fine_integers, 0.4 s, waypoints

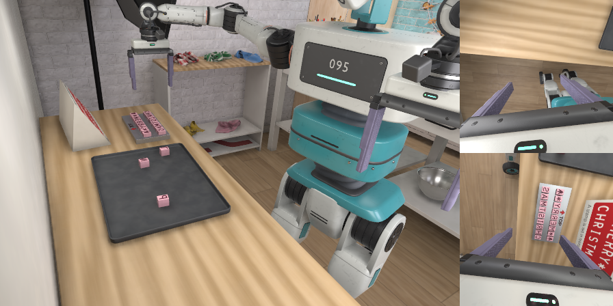R 230 -708 162, 0 -1 -100, 98 -22 0, 128. L 290 241 255, 0 0 -100, 4 -100 0, 128. Base. Camera 810 375 530, -60 -64 -48, -75 66 6
22956,-70805,16195,24513,19559,-136,12800,28985,24108,25455,-31392,-569,-20,12800,0,0,0

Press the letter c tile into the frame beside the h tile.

22909,-70583,16521,24570,19591,-86,12800,29002,24093,25461,-31399,-573,-24,12800,-3,0,0
